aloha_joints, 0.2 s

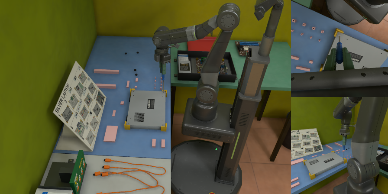R joints 3 2 107 6 76 -44, 324 -53 171, -8 11 -99, -63 77 14, 13. Torso joints 373. Base. Camera 95 1314 1151, 18 -74 -65, -97 -24 0
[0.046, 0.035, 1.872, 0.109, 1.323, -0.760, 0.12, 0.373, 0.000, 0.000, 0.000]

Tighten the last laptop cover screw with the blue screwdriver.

[0.049, 0.037, 1.874, 0.108, 1.320, -0.279, 0.04, 0.373, 0.000, 0.000, 0.000]
